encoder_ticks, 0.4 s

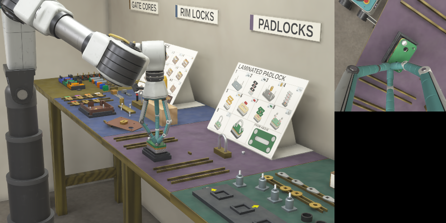R joints 53 56 -80 131 60 -87 67, 411 -196 71, 1 0 -100, 99 12 1, 0, tips 0 -6 200, 5 3 200, -5 3 200. Torso joints 496. Base. Camera -130 -1791 628, 33 91 -26, 94 -34 -1
2648,2689,1139,3538,2727,1056,2809,0,0,-6,200,5,3,200,-5,3,200,496,0,0,2048

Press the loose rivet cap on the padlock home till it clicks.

2638,2681,1131,3518,2718,1066,2802,0,0,1,197,-6,-3,195,5,-3,195,496,0,0,2048
